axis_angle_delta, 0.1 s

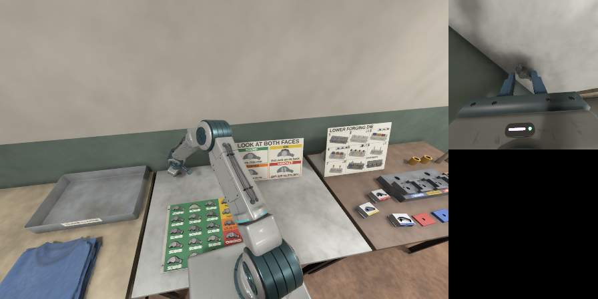R 672 266 23, 36 15 -92, -75 63 -19, 34. Base. Camera 4 131 787, 71 -18 -68, -24 -97 0

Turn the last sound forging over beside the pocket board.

position: 0.0 -0.1 -0.2; rotation: -0.44 -0.87 -0.23 0.1
base: 0.0 0.0 0.0
